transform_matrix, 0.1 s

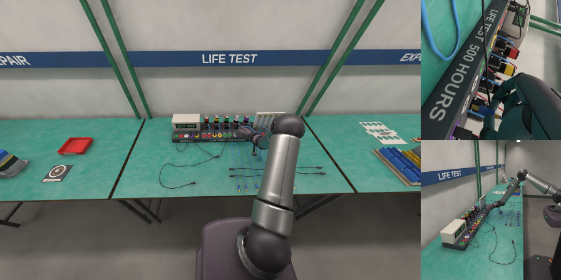R 747 -94 85, 91 -16 -39, 19 98 5, 1, tips 19 36 106, 19 57 108, 7 45 62, -10 44 55, -22 42 50. Base. Camera 22 151 786, 67 -2 -74, -3 -100 0
matrix: -0.370 0.194 0.909 0.747 0.120 0.980 -0.160 -0.094 -0.921 0.050 -0.386 0.085; gripper: 0.001; thumb: 0.019 0.036 0.106; index: 0.019 0.057 0.108; middle: 0.007 0.045 0.062; ring: -0.010 0.044 0.055; little: -0.022 0.042 0.050
base: 0.000 0.000 0.000

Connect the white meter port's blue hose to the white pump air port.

matrix: -0.365 0.194 0.911 0.746 0.113 0.980 -0.163 -0.094 -0.924 0.044 -0.379 0.082; gripper: 0.000; thumb: 0.019 0.046 0.101; index: 0.021 0.047 0.103; little: -0.021 0.042 0.050
